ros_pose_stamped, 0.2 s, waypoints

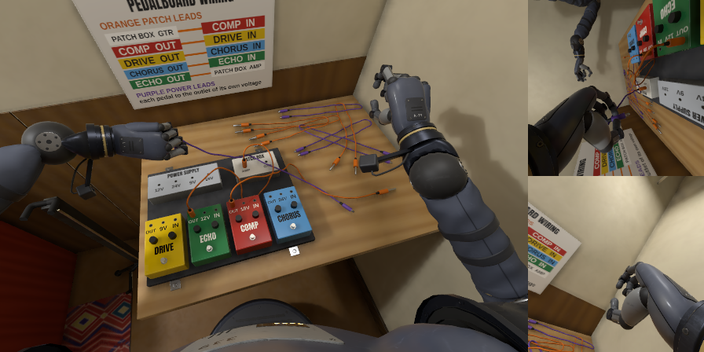R 521 -286 298, 87 0 -50, 50 -1 87, 10, tips 17 29 106, 18 65 108, 7 43 74, -10 41 66, -21 39 59. L 524 153 202, 76 -39 -53, 43 90 -5, 0, tips 18 -36 106, 20 -55 108, 6 -46 62, -10 -43 55, -22 -42 51. Base. Head -6 55. Camera 122 -8 605, 57 -6 -82, -11 -99 0
right_pose: {position: {x: 0.5209, y: -0.2862, z: 0.2981}, orientation: {x: 0.614, y: 0.610, z: 0.357, w: 0.352}}
right_gripper: {position: 0.0098}
right_thumb: {thumb_x: 0.0171, thumb_y: 0.0292, thumb_z: 0.1065}
right_index: {index_x: 0.0176, index_y: 0.0649, index_z: 0.1077}
right_middle: {middle_x: 0.0066, middle_y: 0.0431, middle_z: 0.0745}
right_ring: {ring_x: -0.0100, ring_y: 0.0405, ring_z: 0.0660}
right_little: {little_x: -0.0215, little_y: 0.0391, little_z: 0.0595}
left_pose: {position: {x: 0.5235, y: 0.1534, z: 0.2020}, orientation: {x: 0.183, y: 0.854, z: -0.127, w: 0.470}}
left_gripper: {position: 0.0000}
left_thumb: {thumb_x: 0.0179, thumb_y: -0.0355, thumb_z: 0.1061}
left_index: {index_x: 0.0201, index_y: -0.0555, index_z: 0.1081}
left_middle: {middle_x: 0.0064, middle_y: -0.0456, middle_z: 0.0624}
left_ring: {ring_x: -0.0100, ring_y: -0.0428, ring_z: 0.0553}
left_little: {little_x: -0.0218, little_y: -0.0416, little_z: 0.0506}
base: {forward: 0.0000, left: 0.0000, turn_left: 0.000}
head: {pan: -0.108, tilt: 0.964}

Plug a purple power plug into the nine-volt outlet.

right_pose: {position: {x: 0.5209, y: -0.2861, z: 0.2980}, orientation: {x: 0.615, y: 0.612, z: 0.352, w: 0.352}}
right_thumb: {thumb_x: 0.0171, thumb_y: 0.0291, thumb_z: 0.1065}
right_index: {index_x: 0.0176, index_y: 0.0636, index_z: 0.1074}
right_middle: {middle_x: 0.0066, middle_y: 0.0432, middle_z: 0.0746}
right_ring: {ring_x: -0.0102, ring_y: 0.0404, ring_z: 0.0662}
right_little: {little_x: -0.0210, little_y: 0.0383, little_z: 0.0595}
left_pose: {position: {x: 0.5238, y: 0.1515, z: 0.1257}, orientation: {x: 0.192, y: 0.818, z: -0.152, w: 0.521}}
left_thumb: {thumb_x: 0.0199, thumb_y: -0.0461, thumb_z: 0.1011}
left_index: {index_x: 0.0208, index_y: -0.0465, index_z: 0.1028}
left_middle: {middle_x: 0.0064, middle_y: -0.0455, middle_z: 0.0625}
left_ring: {ring_x: -0.0103, ring_y: -0.0424, ring_z: 0.0555}
left_little: {little_x: -0.0213, little_y: -0.0414, little_z: 0.0512}
base: {forward: -0.0001, left: 0.0000, turn_left: 0.001}
head: {pan: -0.123, tilt: 0.964}
